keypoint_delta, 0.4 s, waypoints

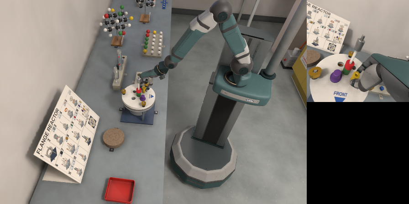R -1 995 993, -15 96 -26, -92 -4 39, 7, tips 16 31 124, 15 61 125, 7 45 63. Base. Camera 1173, 4 74 67, 100 -5 0

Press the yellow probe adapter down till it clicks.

R499507499495501504507501499t499514496i503486495m500500500 B500500500
